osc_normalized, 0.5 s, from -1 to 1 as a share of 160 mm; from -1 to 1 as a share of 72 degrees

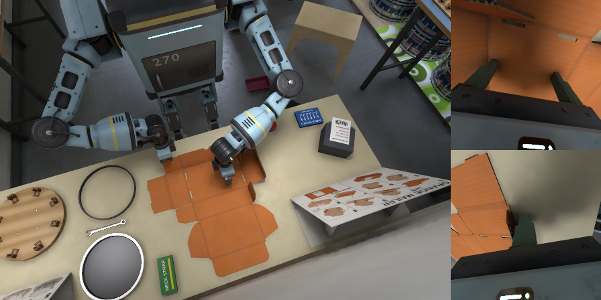R 338 -162 859, 31 -1 -95, -95 1 -31, 0. L 442 43 855, 0 0 -100, 100 -1 0, 100. Base. Camera 787 -59 1873, -39 12 -91, 32 95 -1

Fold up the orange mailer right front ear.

[0.371, 0.108, 0.082, 0.005, 0.116, 0.000, 1.00, 0.000, 0.000, 0.000, 0.000, 0.000, 0.000, -0.81, 0.000, 0.000, 0.000]
